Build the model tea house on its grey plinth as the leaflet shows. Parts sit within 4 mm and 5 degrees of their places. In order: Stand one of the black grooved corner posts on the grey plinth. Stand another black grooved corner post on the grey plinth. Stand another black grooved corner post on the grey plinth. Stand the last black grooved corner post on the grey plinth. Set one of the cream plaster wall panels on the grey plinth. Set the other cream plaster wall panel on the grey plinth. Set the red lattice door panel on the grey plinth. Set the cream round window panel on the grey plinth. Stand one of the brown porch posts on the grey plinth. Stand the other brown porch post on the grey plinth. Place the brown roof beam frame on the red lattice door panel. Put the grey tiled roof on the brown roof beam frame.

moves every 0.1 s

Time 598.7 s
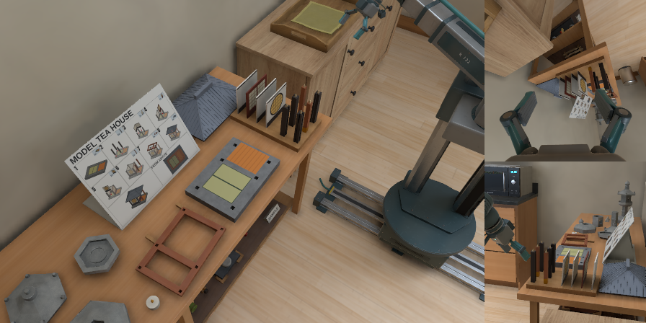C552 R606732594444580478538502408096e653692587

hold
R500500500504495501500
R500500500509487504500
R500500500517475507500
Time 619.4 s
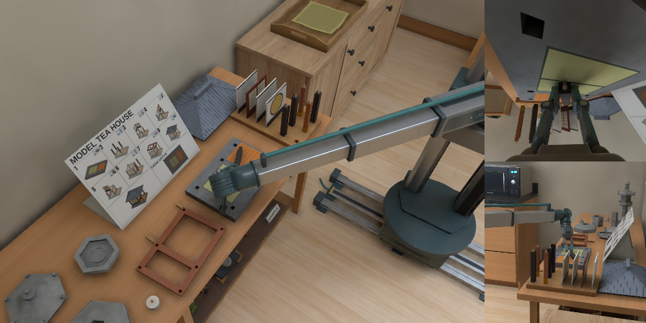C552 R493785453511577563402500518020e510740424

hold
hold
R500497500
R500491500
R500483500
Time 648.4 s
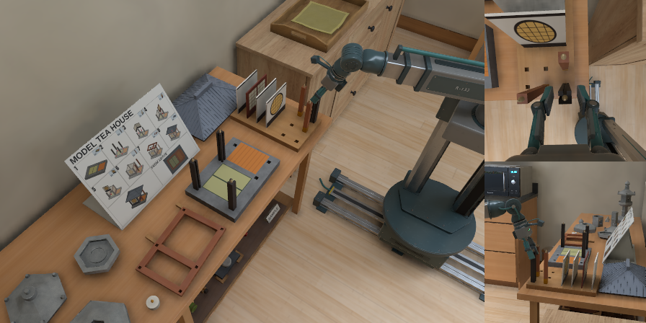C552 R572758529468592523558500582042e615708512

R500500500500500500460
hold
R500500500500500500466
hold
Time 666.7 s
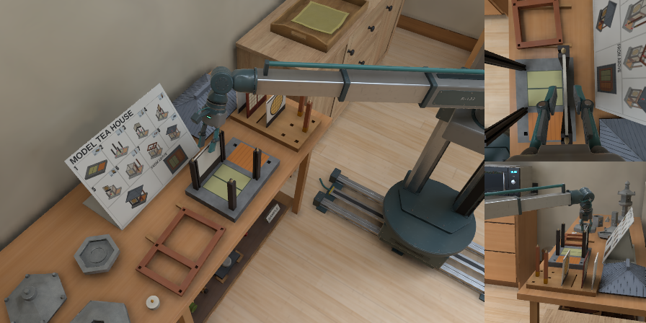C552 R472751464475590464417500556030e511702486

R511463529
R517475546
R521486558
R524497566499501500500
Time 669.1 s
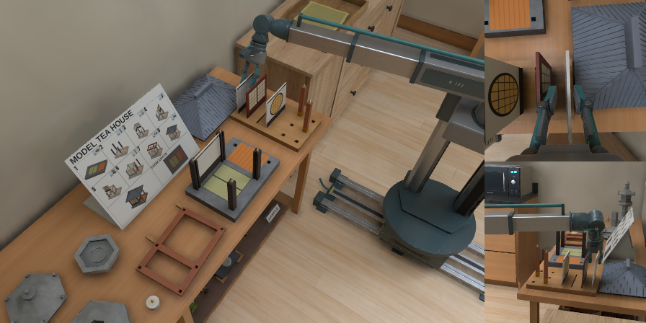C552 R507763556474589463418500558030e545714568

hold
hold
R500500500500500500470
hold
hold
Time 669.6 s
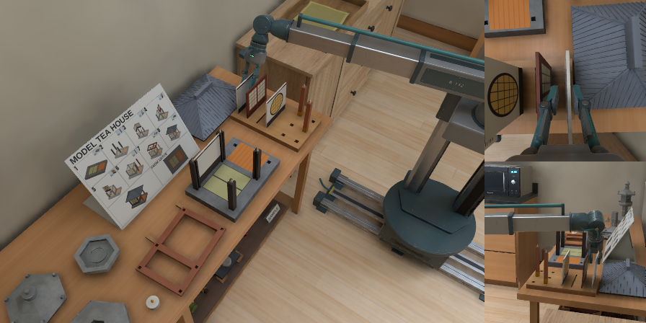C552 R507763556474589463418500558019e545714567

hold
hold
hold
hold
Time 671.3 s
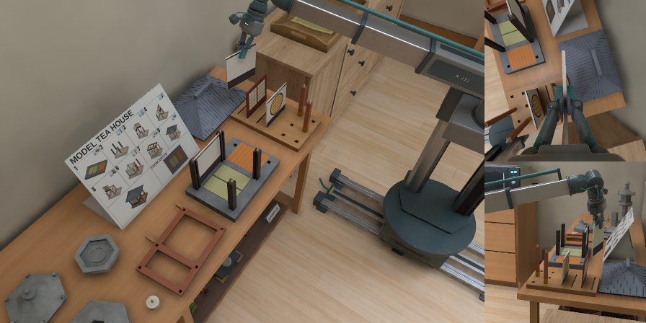C552 R499723547464589472438500579004e543679557

R460475448500524500500
R463482441499524500500
R469485436499524500500
R476486433500524501500
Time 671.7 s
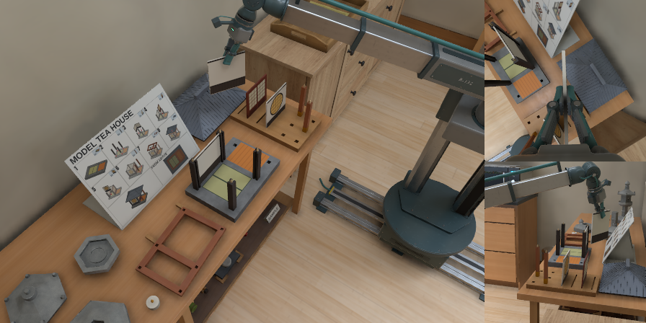C552 R487716528458589482462500592004e535673536

R481487431500524501500
R486487430500524500500
R490486430500524500500
R492486429500523500500
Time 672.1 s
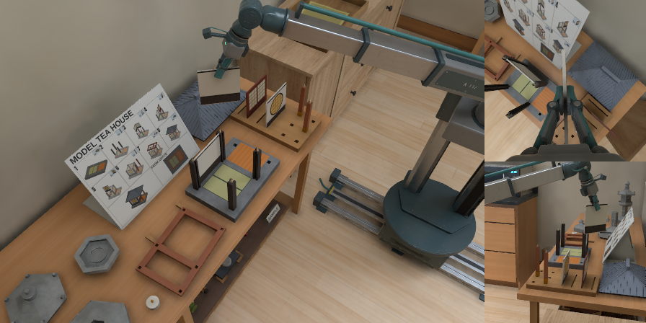C552 R482712505455589495488500599004e532669510

R494486429500523501500
R495486429499524501500
R496486429499524500500
R496486429500524500500
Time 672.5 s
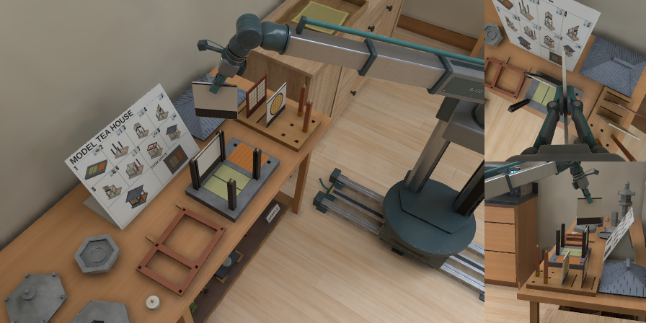C552 R480708482455589507515500599004e530665483

R496487429500524500500
R497487429500524500500
R497489428500523500500
R497493428500522500500
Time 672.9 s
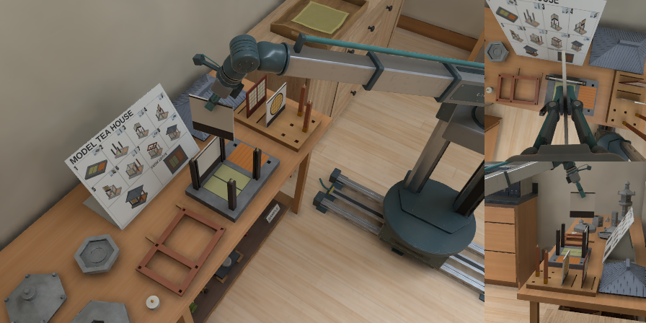C552 R479704458458589519541500591004e526661456

R497501432500519500500
R497512441500514500500
R497519457499509500500
R498521474
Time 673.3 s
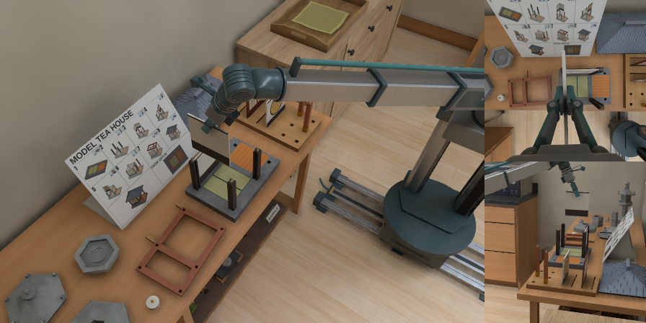C552 R477707440462589525555500583004e522662434

R499517488
hold
R501504499
hold
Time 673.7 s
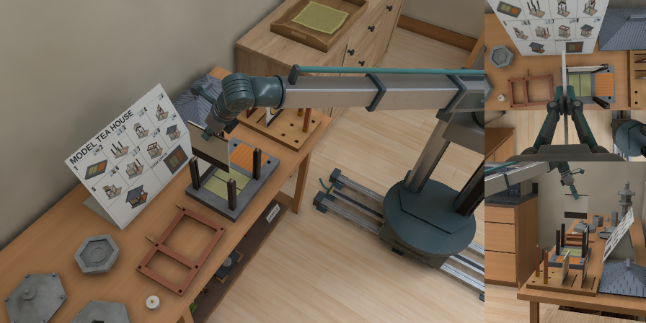C552 R477710438462589525556500583004e522666431

hold
hold
R499507501
R499514501
R499520501
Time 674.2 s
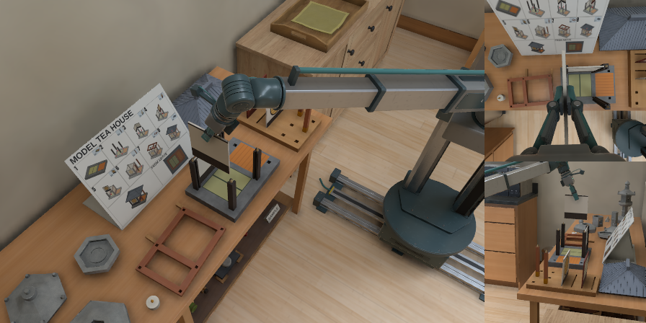C552 R477712438462589525556500583004e522668431

R500521500
R500519500
R500516500
R500514500
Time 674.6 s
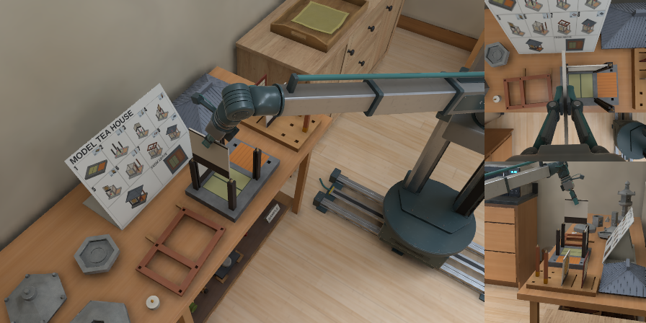C552 R477719438462589525556500583004e522674431

R500512500
hold
R500504500
hold
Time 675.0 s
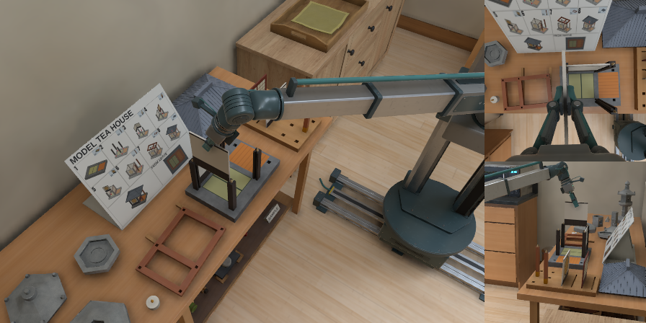C552 R477722438462589525556500583004e522676431

hold
hold
R500504500
R500509500
R500520500
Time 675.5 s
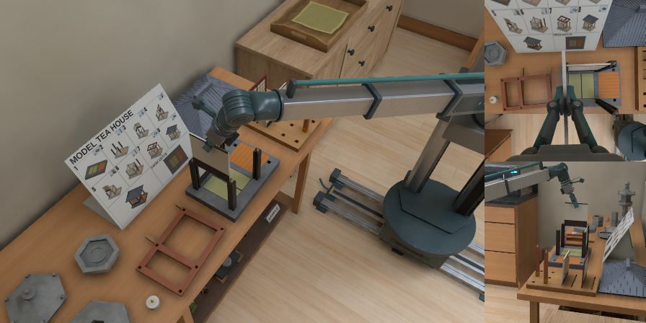C552 R477724438462589525556500583004e522678431

R500529500
R501538500
R501543500
R500546500
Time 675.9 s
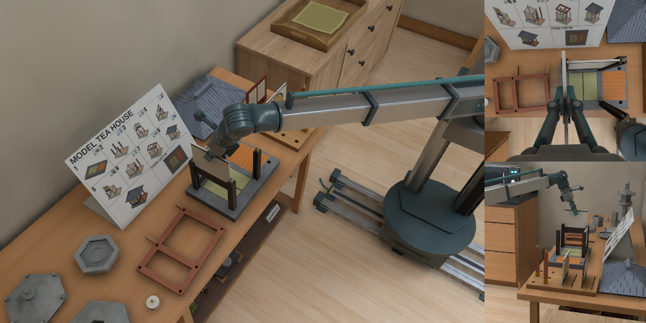C552 R477736438462589525556500583004e522688431

R500546500
R500546500
R501543500
R501535500
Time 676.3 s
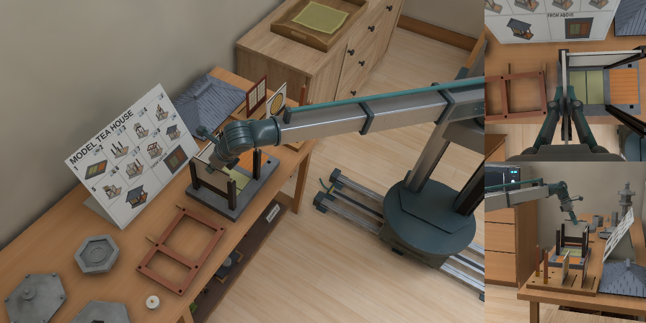C552 R477751438462589525556500583004e522701431

R500526500
R500518500
R500513500
R500508500
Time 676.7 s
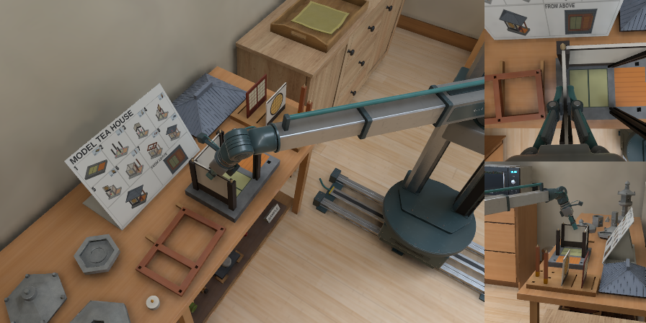C552 R477757438462589525556500583004e522708431

hold
hold
R500502500501500500524
hold
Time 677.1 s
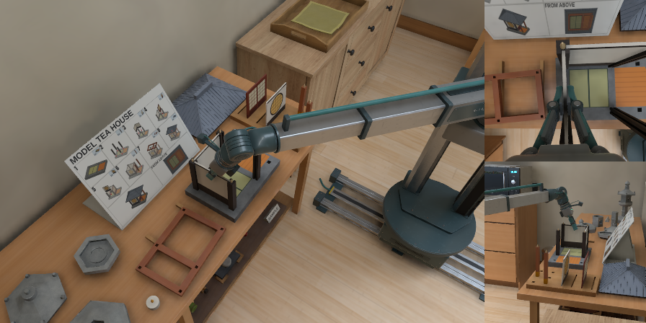C552 R477758438462589525556500583007e522708431

hold
hold
hold
hold
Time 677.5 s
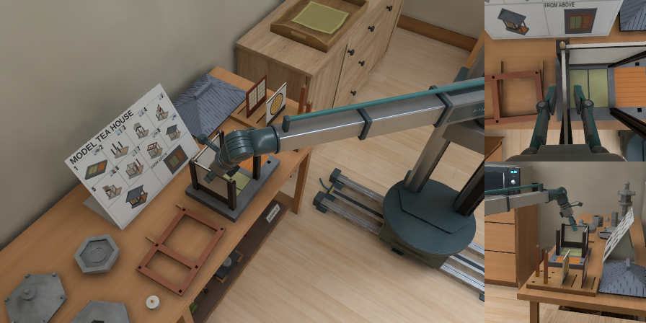C552 R477758438462589526556500583030e522709431

hold
hold
R500494500
R500486500
R500472501
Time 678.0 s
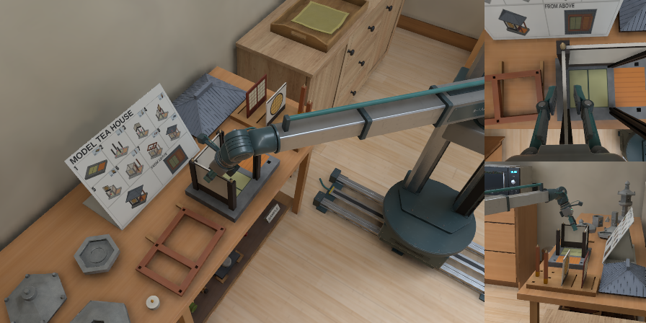C552 R477756438462589526556500583030e522708431

R501461503
R505457514500496500500
R509461528500492500500
R514471544500486500500
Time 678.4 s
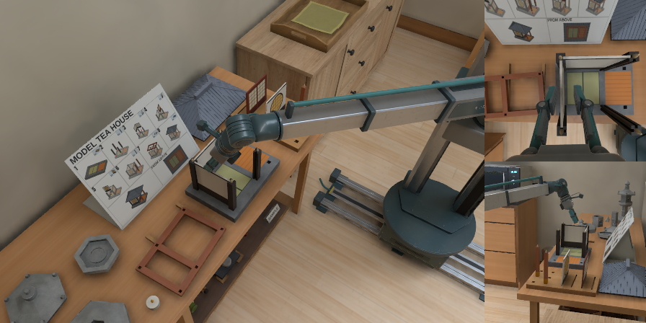C552 R478744441461589524553500585030e524696435

R517481554500481500500
R520491558500477500500
R520496560500475500500
R521500560500475500500
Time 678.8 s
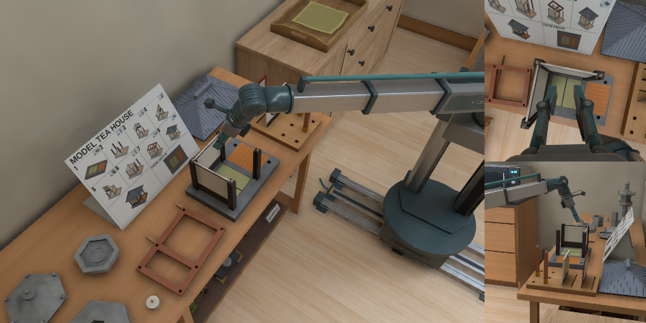C552 R485739460457589514531500595030e533692456

R520502560500475500500
R520503560500475500500
R520503560500474500500
R520503561500474500500
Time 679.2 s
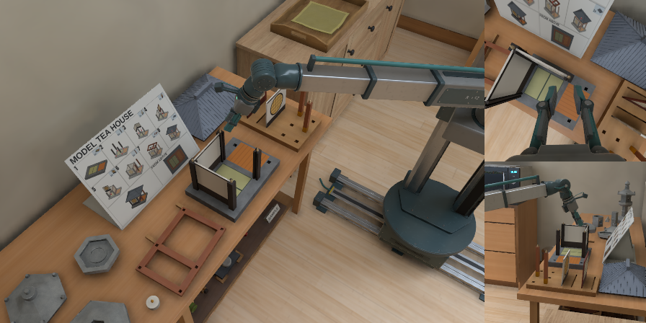C552 R491740479455589501503500600030e542693480

R521503560500474500500
R521503560500475500500
R521503560500475500500
R521503560500475500500
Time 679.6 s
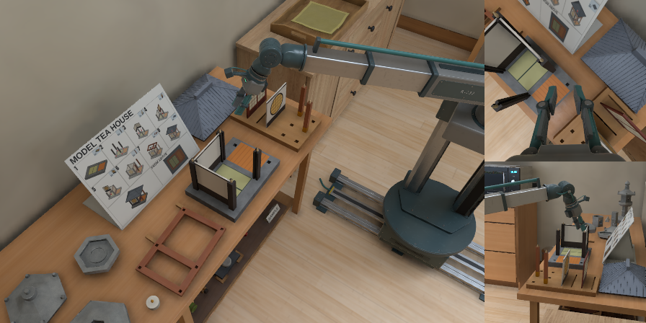C552 R499741499456589488474500597030e548694504

R521503561500474500500
R521503561500474500500
R521503561500474500500
R521504560500475500500
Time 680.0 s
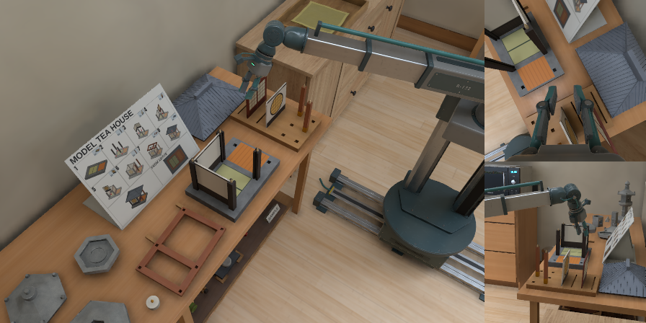C552 R506742519461589476447500585030e552695528

R521506560501475500500
R521511560501475500500
R520517559501476500500
R517526551500482500500
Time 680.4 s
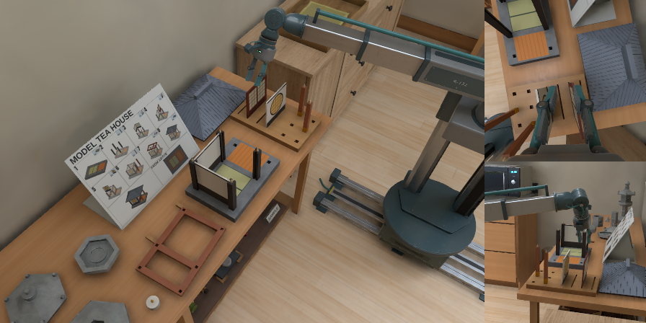C552 R513745539469589466426500567030e554698550

R514534540500488500500
R509540524500493499500
R504540511
R501534503
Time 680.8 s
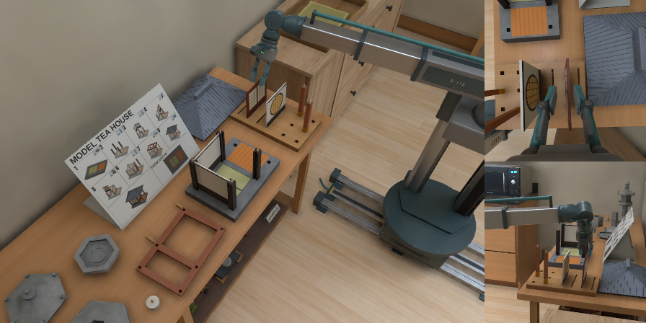C552 R517756549474589463418500558030e555708561

R500525500
R500515500
R500507500
hold
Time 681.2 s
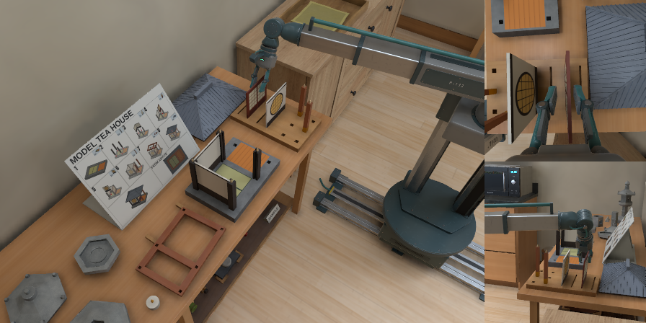C552 R517763549474589463418500558030e555714561

hold
hold
R500500500500500500470
hold
hold
